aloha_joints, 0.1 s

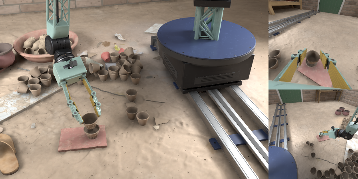R joints 66 109 62 69 56 -166, 531 -493 131, 63 50 -59, 59 -80 -4, 65. Torso joints 12. Base. Camera 1448 -202 920, -81 -9 -58, -11 99 0
[1.160, 1.898, 1.083, 1.206, 0.986, -2.904, 0.37, 0.012, 0.000, 0.000, 0.000]

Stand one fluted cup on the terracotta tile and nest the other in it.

[1.186, 1.929, 1.067, 1.261, 1.038, -2.984, 0.34, 0.012, 0.000, 0.000, 0.000]
